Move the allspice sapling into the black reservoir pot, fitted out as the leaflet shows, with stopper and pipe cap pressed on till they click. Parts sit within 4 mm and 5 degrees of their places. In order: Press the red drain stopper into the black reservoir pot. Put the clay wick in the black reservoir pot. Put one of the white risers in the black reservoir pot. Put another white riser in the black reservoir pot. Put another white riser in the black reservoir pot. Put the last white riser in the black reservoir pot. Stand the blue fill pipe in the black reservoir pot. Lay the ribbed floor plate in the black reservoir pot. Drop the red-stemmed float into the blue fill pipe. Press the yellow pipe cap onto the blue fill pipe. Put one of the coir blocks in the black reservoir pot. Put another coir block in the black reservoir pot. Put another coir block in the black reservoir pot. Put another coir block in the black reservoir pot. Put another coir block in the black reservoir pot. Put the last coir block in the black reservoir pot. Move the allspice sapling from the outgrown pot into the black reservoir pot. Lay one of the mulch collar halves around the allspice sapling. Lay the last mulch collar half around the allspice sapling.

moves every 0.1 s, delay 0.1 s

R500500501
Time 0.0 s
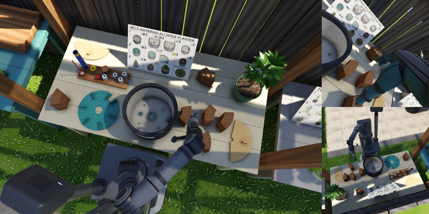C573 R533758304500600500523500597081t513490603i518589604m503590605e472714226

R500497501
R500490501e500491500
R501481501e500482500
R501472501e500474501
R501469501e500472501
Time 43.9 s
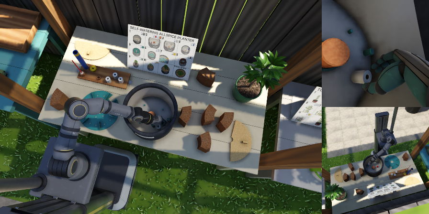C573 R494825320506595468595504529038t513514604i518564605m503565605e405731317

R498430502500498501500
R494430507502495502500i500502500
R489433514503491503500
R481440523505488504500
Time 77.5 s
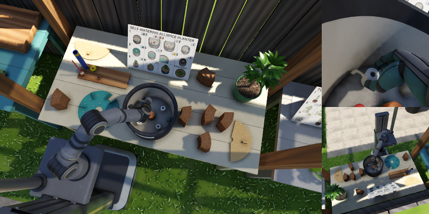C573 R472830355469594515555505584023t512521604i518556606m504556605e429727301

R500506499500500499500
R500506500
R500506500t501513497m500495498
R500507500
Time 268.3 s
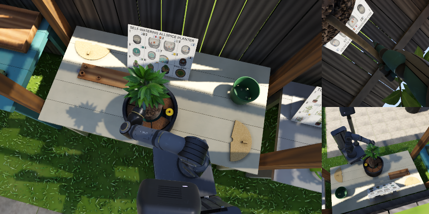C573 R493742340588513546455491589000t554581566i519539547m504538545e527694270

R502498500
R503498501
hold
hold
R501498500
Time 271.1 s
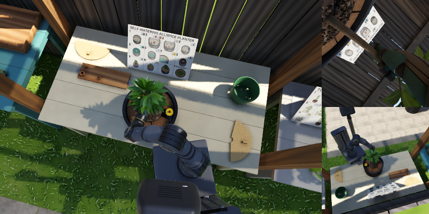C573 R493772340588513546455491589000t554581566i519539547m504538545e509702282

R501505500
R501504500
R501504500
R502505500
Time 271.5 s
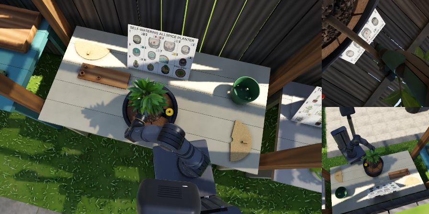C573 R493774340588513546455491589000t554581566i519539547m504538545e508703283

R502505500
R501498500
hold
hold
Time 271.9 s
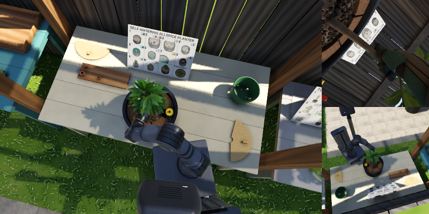C573 R493775340588514546455491589000t553581566i519539547m504538545e508703283

hold
hold
hold
R502499501i501502496m500503496
R501503500500500500500i500499504m500499504
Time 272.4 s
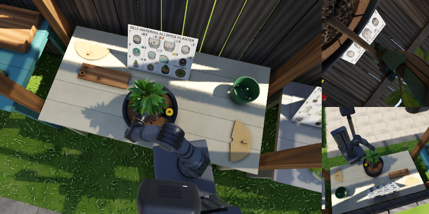C573 R493775340588513546455491589000t554581566i519539546m504538545e508703283

R497510498i499503523m500501525
R491516495i500523540m500521545
R483516492i501533537m500531542
R476512489i502537522m500530525
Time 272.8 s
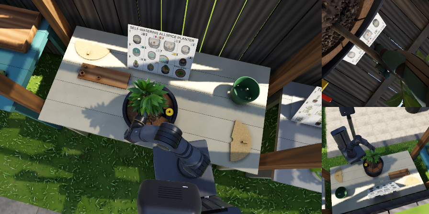C573 R491778339588513546455491589000t554580567i519553583m504550585e504706284

R471506486i500517506m500516508
R469502485i500503500m500509502
R469500485
R469499485
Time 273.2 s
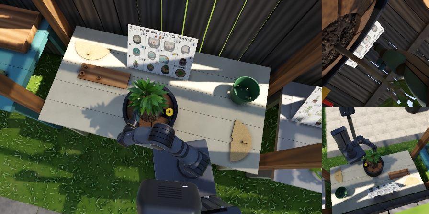C573 R481780334588513546455491589000t554580567i519569588m504569593e498710284

R469498485i500499500
R469498485
R469498485
R469498485e483512487
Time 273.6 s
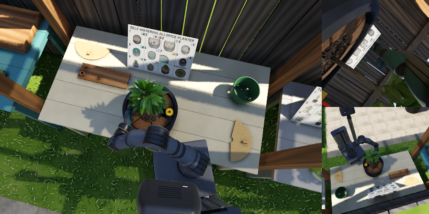C573 R470779328588513546455491589000t554580567i519568588m504570593e493714283

R469498485e482513483
R469498485i500493497m500493497e482513479
R471498486i499483489m500482488e484513480
R475498488i499480482m500478480e486512482
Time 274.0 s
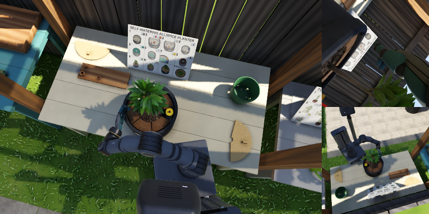C573 R459779323588513546455491589000t554580567i519561585m504563589e488718277

R484498492i500496497m500496497e491508487
Rt499501500i501498498m500498498
Rt498501500i501498497m500497497
Rt497502499i501496496m500495495
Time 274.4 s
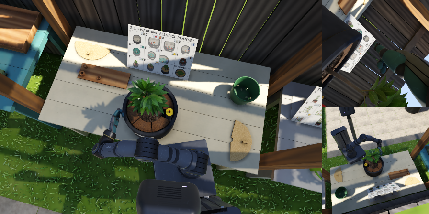C573 R455779321588513546455491589000t553581567i519551576m504552580e486720273

Rt496502499i500496494m500495494
Rt496502499i500496494m500496493
Rt496502499m500496494 B497500499
Rt496501499i500498496m500497495 B487501497
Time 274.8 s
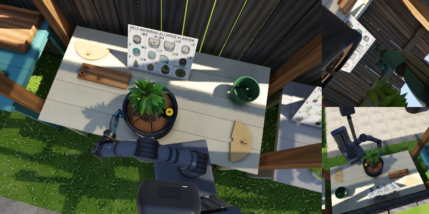C573 R455779321588513546455491589000t549583566i519546569m504546571e486720273

Rt505498501i500501500m500501501 B473501493
Ri500501501 B459502490
Rm500502502 B448503487
B441504485
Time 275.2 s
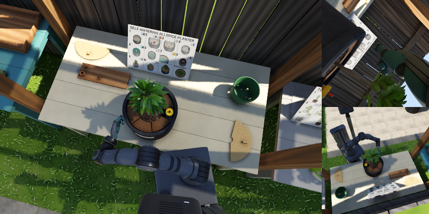C573 R459779308589513543457491590000t553581567i519546568m504547572e488720259

Rt501499500 B437504484
B437504484
B441503485
B448503487
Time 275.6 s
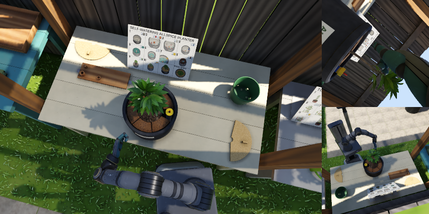C573 R464779285591513539461491592000t554580567i519546569m504547572e490720236

B458502490
B471502493
B486501496
B498495494
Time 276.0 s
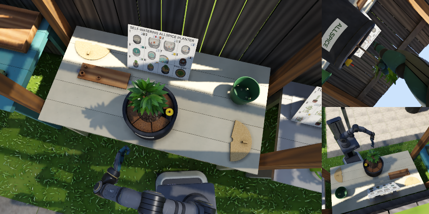C573 R466779274592513537464491593000t554580567i519546569m504547572e491720224

B503482485
B504467472
B504454461
B504445452
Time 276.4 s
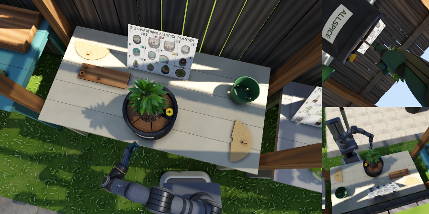C573 R484779282594513531470491595000t554580567i519546569m504547572e506720230

B504440447
B505439447
B505442450
B504449456
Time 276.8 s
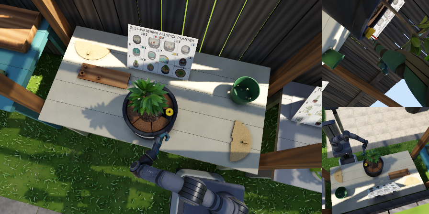C573 R522779293598513516485491598000t554580567i519546569m504547572e536720238

B503460465
B502475478
B501490491
hold
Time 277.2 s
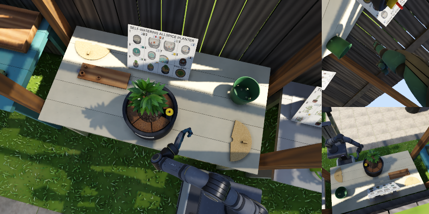C573 R541779295599513509492491599000t554580567i519546569m504547572e551720240

hold
hold
hold
hold
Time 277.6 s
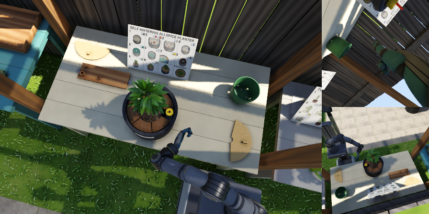C573 R540779295599513509492491599000t554580567i519546569m504547572e550720240

hold
R515506496500504501500
R528512491500510503500
R539516489500520505500e504500506
R540516490500528508500e503504509
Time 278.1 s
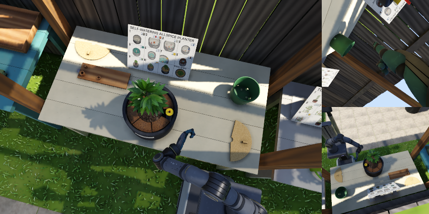C573 R547782293599515500501491600000t554580567i519546569m504547572e551719241

R537515492501533509500e503508513
R533514493502535510500e505510517
R532513494503536509500e504510515
R532512494504536509500e506508516
